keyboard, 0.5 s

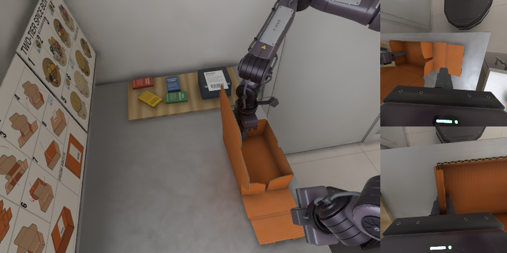R 152 772 633, 0 100 -2, 16 -2 -99, 9. L 225 644 278, -6 89 44, 9 45 -89, 0. Base. Camera 1653, -4 75 66, 100 5 0

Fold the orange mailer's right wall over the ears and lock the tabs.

R> a1 r1 w5 k14 l2 x9 L> a7 f66 s33 i8 q2
